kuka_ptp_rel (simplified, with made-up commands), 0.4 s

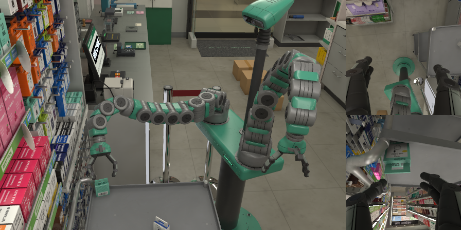R joints -42 32 23 -7 48 36 -161, 811 151 925, 6 66 -75, -100 7 -2, 71, tips 0 -45 146, 12 44 147, -12 44 147. L joints 50 2 10 19 -20 33 101, 229 614 1161, 0 0 -100, 91 -41 0, 126, tips 0 75 145, 12 -74 147, -12 -74 147. Camera 973 1316 1953, -33 -79 -52, -93 37 3

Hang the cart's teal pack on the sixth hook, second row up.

R: PTP_REL {A1 4.41, A2 -0.78, A3 -9.82, A4 -1.07, A5 -29.74, A6 0.67, A7 1.54}
R: GRIP(72.1)
